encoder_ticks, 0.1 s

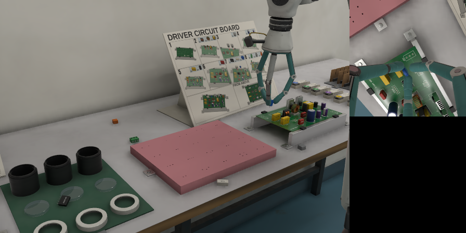R joints 82 108 -90 105 -91 77 -97, 307 -576 93, 4 -2 -100, 7 -100 2, 13, tips 0 -14 200, 8 5 198, -13 8 199. Torso joints 349. Base. Camera 47 425 457, 46 -80 -38, -87 -50 0
2977,3282,1028,3243,1018,2925,943,13,0,-14,200,8,5,198,-13,8,199,349,0,0,2048

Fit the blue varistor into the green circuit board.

2977,3299,1017,3158,1036,2915,838,0,0,-10,199,8,5,198,-9,3,198,349,0,0,2048
